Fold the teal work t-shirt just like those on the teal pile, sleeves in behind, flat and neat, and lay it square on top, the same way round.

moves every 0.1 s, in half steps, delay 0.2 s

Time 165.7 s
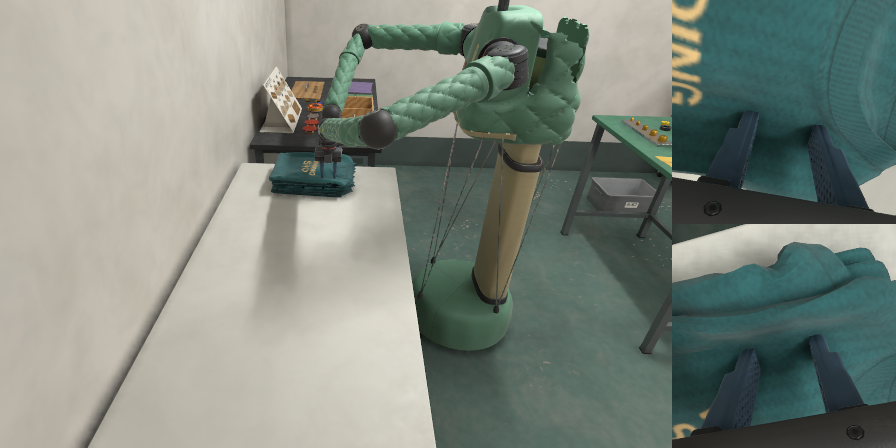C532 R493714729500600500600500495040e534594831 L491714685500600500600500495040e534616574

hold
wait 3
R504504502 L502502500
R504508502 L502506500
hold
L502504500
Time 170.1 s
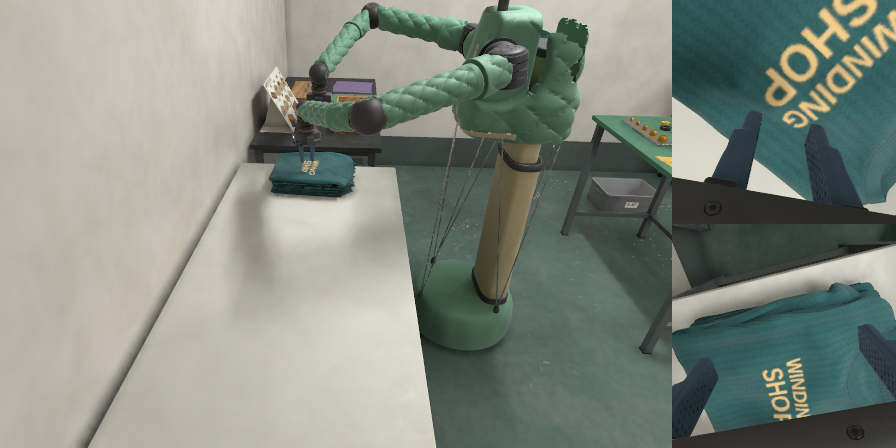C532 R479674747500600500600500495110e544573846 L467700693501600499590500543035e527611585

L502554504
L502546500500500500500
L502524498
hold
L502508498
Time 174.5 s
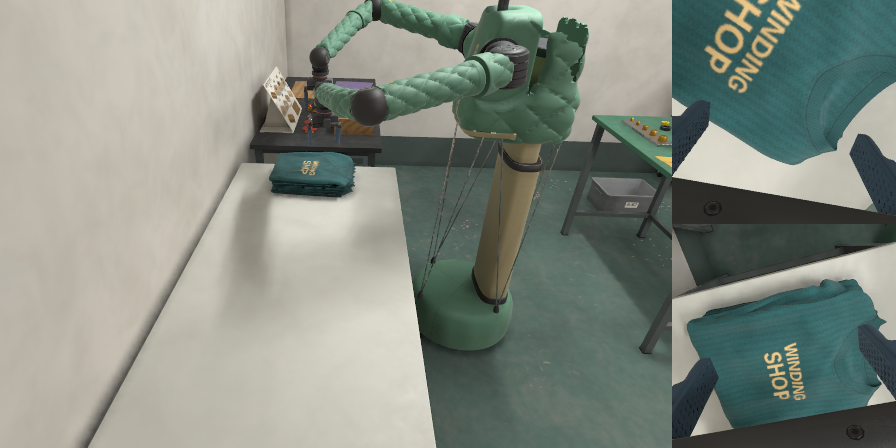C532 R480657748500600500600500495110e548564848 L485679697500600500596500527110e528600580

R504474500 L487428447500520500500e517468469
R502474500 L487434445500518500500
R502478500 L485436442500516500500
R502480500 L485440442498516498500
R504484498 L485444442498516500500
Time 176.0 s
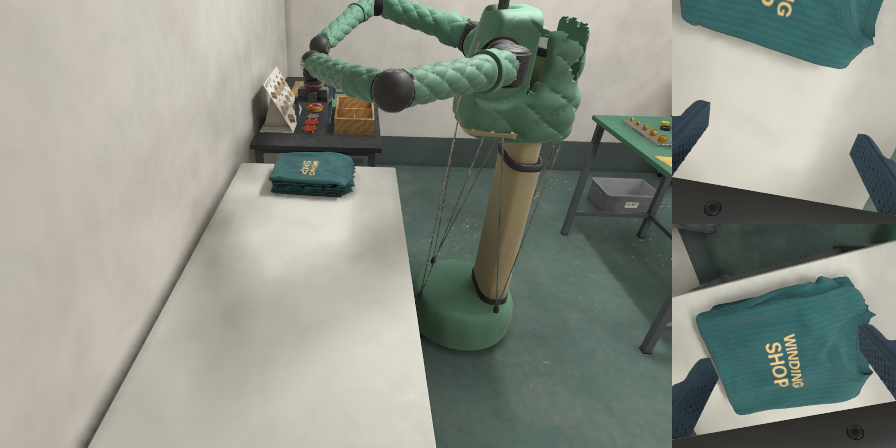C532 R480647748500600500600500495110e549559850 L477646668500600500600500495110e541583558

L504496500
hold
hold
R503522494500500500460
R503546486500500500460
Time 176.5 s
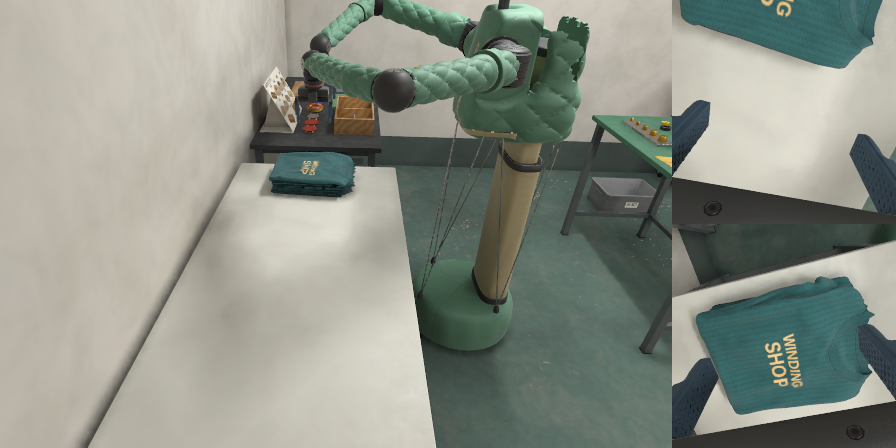C532 R481646748500600500600500495110e550559850 L477646667500600500600500495110e541582558

R506560482500500500460
R504562480500500502460e471534471
R506568480500500502470e469536467
R506570480e469542467
R508574483e471548469
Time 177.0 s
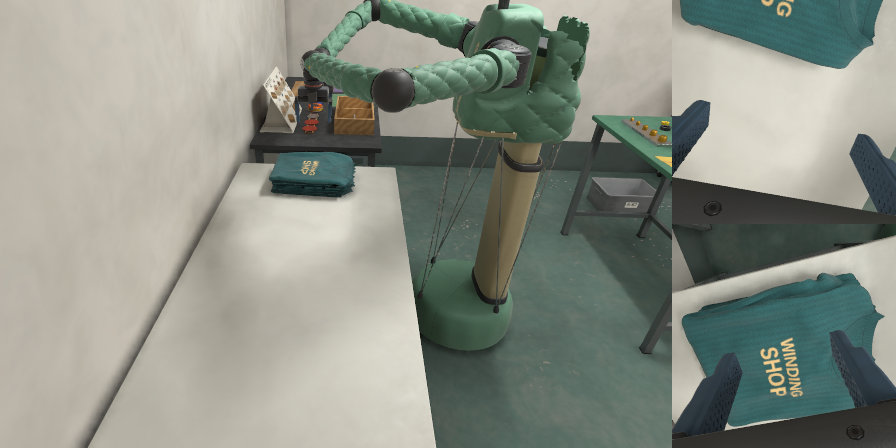C532 R481660744500600500600500495070e546564847 L477646667500600500600500495110e541582558

R506576482e471548467
R507580485e475552471
R505580484e475552470
R505576486
R507578487500500500500
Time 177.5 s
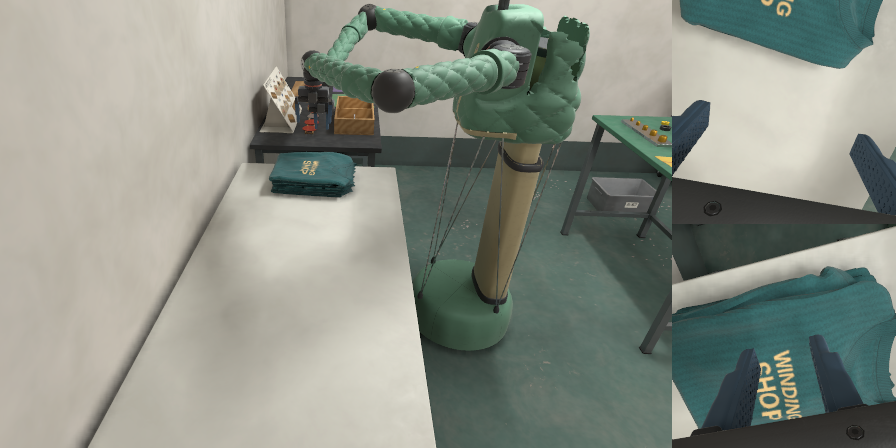C532 R482679740500600500600500495040e540574841 L477646667500600500600500495110e541583558

R507574487
R507574489e479552466
R507572493e483546470
R504566496e485550470
R504560500e488550475
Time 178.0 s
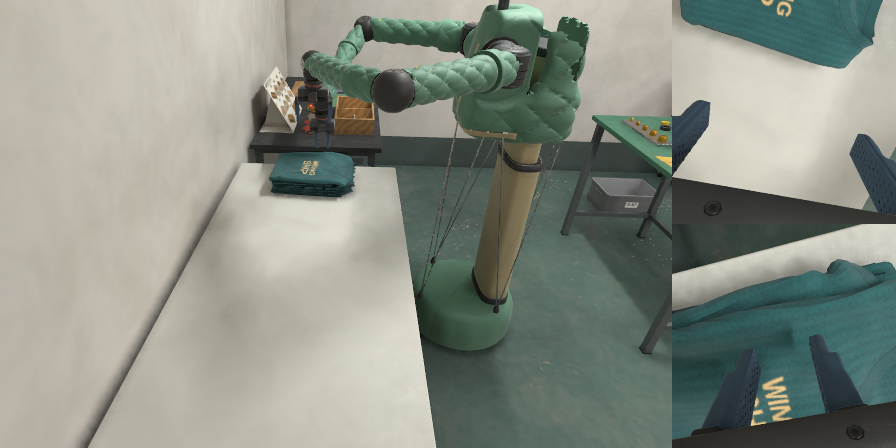C532 R483702735500600500600500495040e536586835 L477646667500600500600500495110e541583558

R502552500e490544477
R502532502e492532481
hold
R504508502
hold
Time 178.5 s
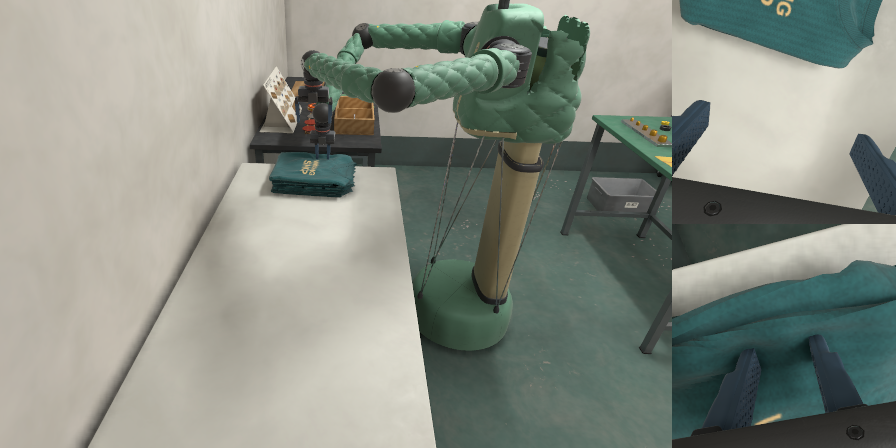C532 R483714735500600500600500495039e534594831 L477646667500600500600500495110e541582558

hold
R504480502
R504452502
R504432504e503470508
R503420506e503460508
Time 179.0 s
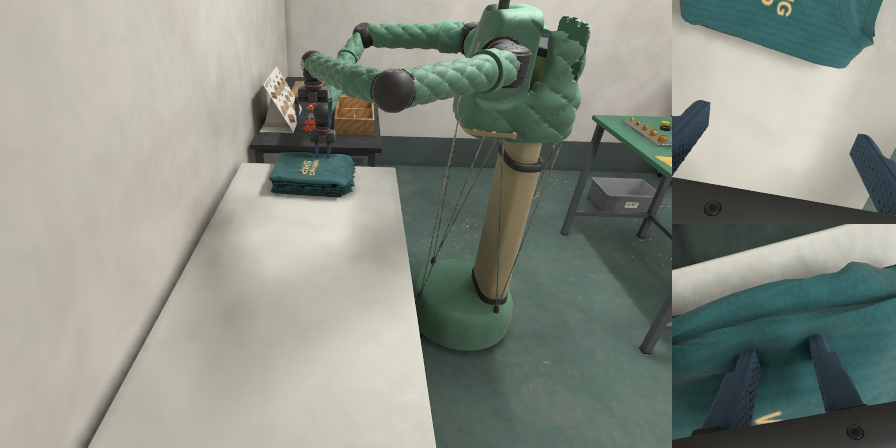C532 R483712735500600500600500495040e534593832 L477646667500600500600500495110e541582558

R503414508e505462511
R503414510e507466511
R503410512e511460515
R500410516e512466517
R500410518e513464515
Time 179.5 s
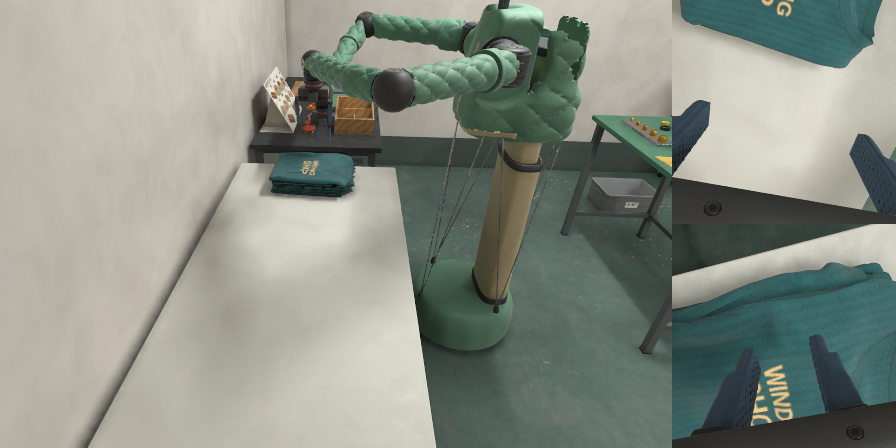C532 R483691737499600500600501495040e537582837 L477646667500600500600500495110e541582558

R502410524e515460515
R504412524e516468518
R502408526e520466522
R501412528e518468518
R503418528e518472518
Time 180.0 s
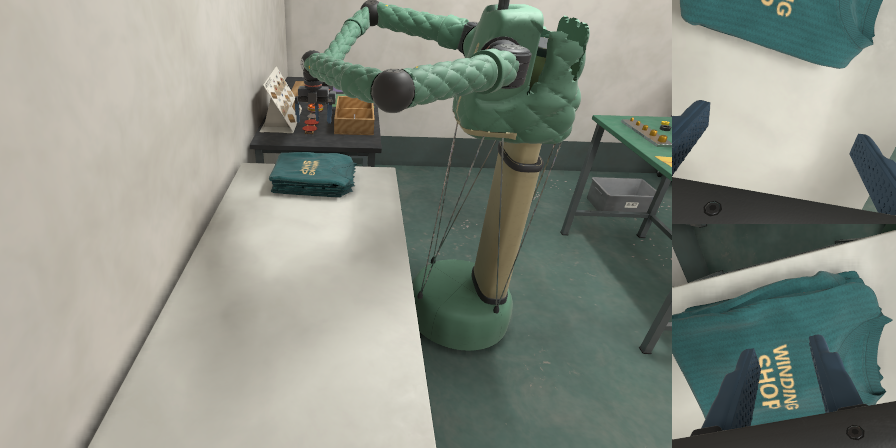C532 R483668742500600500600500495040e543570844 L477646667500600500600500495110e541583558

R503422530e518478518
R501426530e517476514
R501432530
R502438526
R502464516
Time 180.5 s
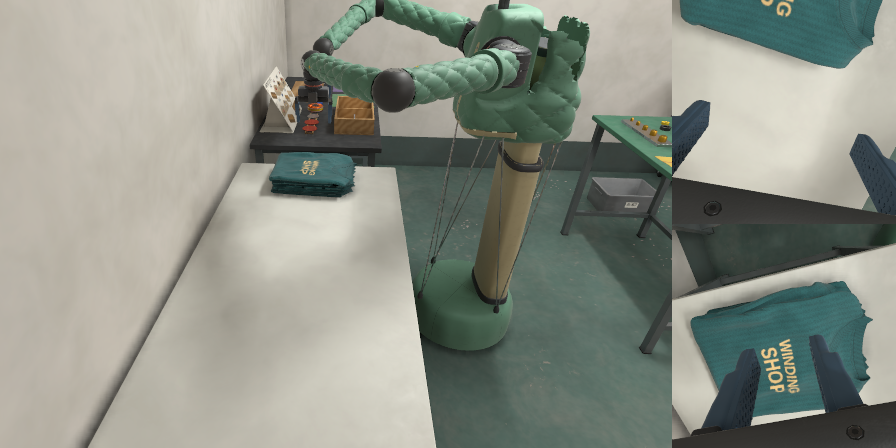C532 R483648750500600500600500495040e551560852 L477646667500600500600500495110e541582558

R501484506
hold
L502498500
hold
R504498500
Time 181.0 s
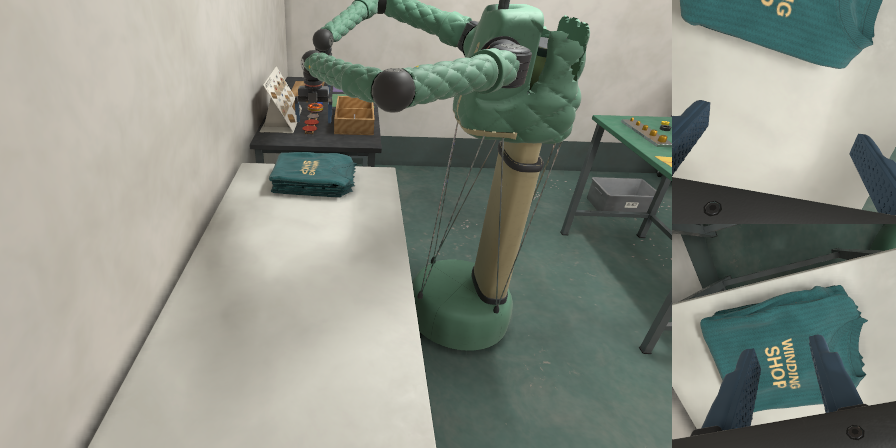C532 R483641753500600500600500495040e554557854 L477646668500600500600500495110e541582558

R504498500500500500540
R504498500500500500540
R504498500500500500540
R502498500500500500540
R502496500500500500540
R502496500500500500525
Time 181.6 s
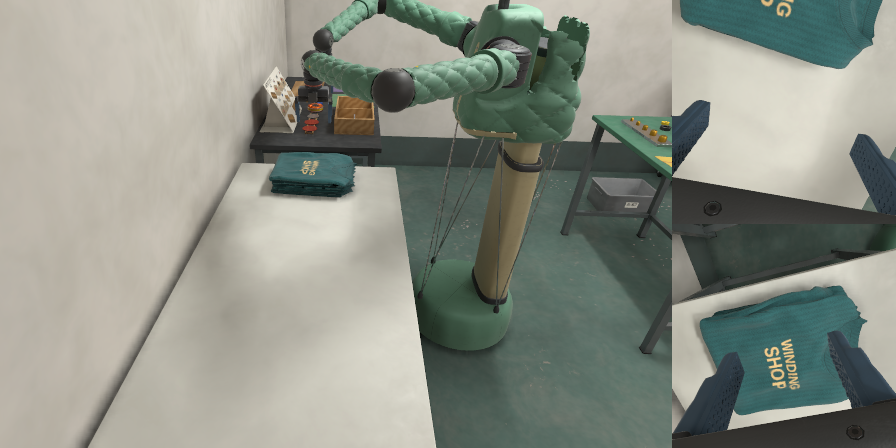C532 R483642753500600500600500495077e554557855 L477646668500600500600500495110e541582558

hold
hold
hold
hold
hold
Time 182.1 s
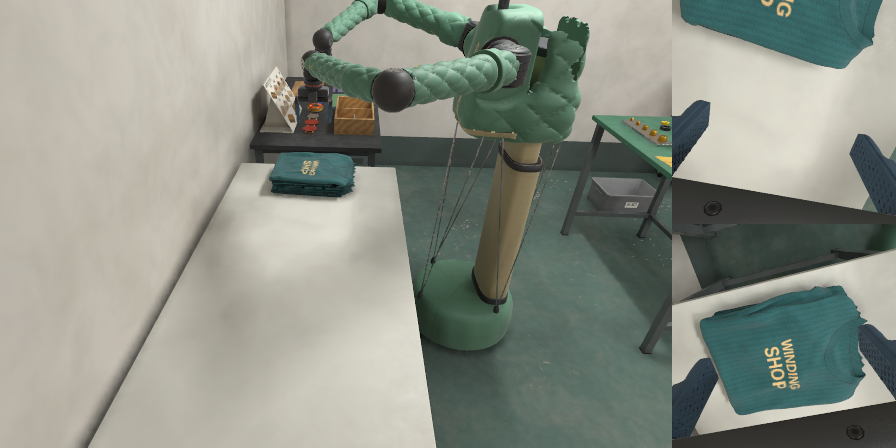C532 R483641753500600500600500495110e554557855 L477646668500600500600500495110e541582558

hold
hold
hold
hold
hold
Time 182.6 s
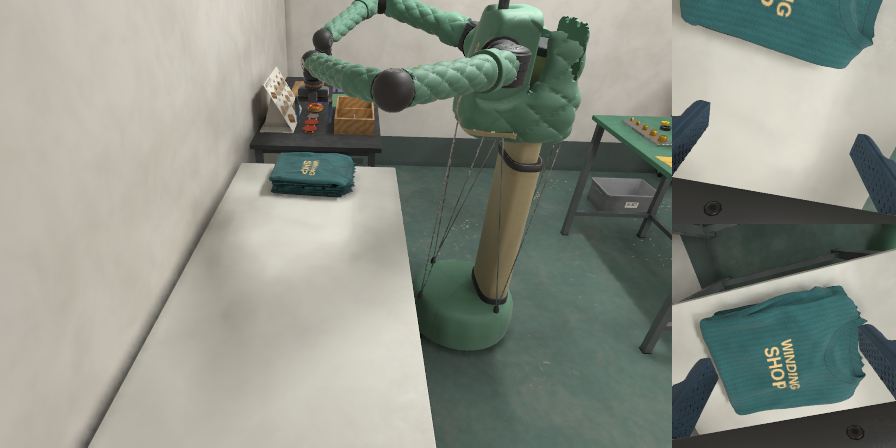C532 R483641753500600500600500495110e554557855 L477646668500600500600500495110e541582558

done
